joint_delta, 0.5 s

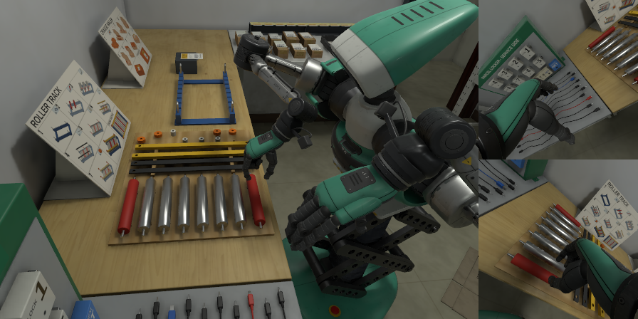R joints 124 28 -94 131 72 -96 111, 408 -5 116, -1 1 -100, 99 -16 -1, 21, tips 15 21 124, 15 72 126, 6 43 74, -10 40 66, -22 39 60. L joints 132 88 -71 118 99 -96 23, 419 344 301, 0 0 -100, -99 17 0, 96, tips 15 12 123, 21 -106 124, 4 -106 125, -13 -107 122, -28 -104 102. Torso joints 149. Base. Camera 665 630 710, -24 -75 -62, -96 27 4

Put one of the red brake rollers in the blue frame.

R480488450512450519540501t500500500i500500500m500500499r500500499l500500500 L505497505497502494501500 T497 B500500500
